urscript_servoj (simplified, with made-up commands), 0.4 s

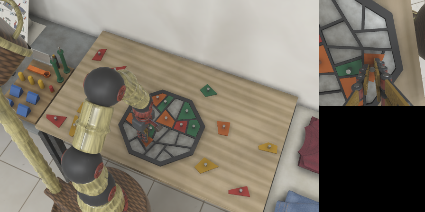R joints -13 -4 43 118 0 23 -77, 386 80 63, 0 0 -100, -100 1 0, 10. Torso joints 263. Base. Camera -194 -434 1550, 42 32 -85, 59 -81 -1
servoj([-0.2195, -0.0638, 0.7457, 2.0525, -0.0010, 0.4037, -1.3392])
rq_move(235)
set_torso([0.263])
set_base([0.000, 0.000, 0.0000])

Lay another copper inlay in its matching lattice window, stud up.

servoj([-0.2153, -0.0609, 0.7459, 2.0494, -0.0010, 0.4036, -1.3430])
rq_move(255)
set_base([0.000, 0.000, -0.0001])
